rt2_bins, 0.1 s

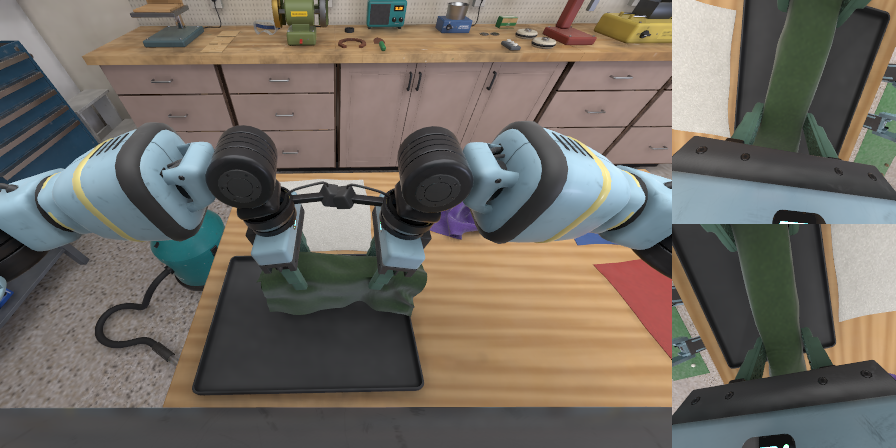R 402 -67 980, 1 19 -98, 100 -1 1, 48. L 406 57 978, -1 -21 -98, -100 2 1, 55. Base. Head 0 49. Camera 169 -2 1358, 66 0 -75, 0 -100 0

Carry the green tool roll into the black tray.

0 128 128 128 128 128 128 154 128 128 128 128 128 128 139 128 131 128 128 128
